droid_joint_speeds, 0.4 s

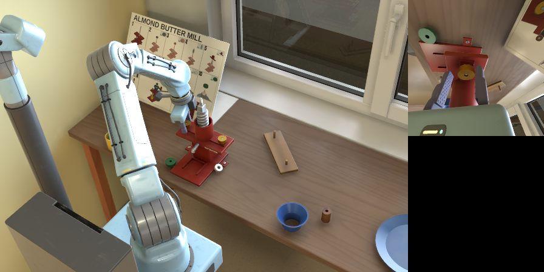R joints -57 50 -39 99 21 48 60, 530 266 124, 9 -9 -99, 93 37 5, 45. Torso joints 498. Camera -475 -620 1295, 56 46 -68, 58 -81 -7

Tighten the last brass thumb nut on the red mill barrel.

[0.23, -0.16, 0.43, 0.08, -0.31, -0.27, -1.02, 0.92, 0.000]
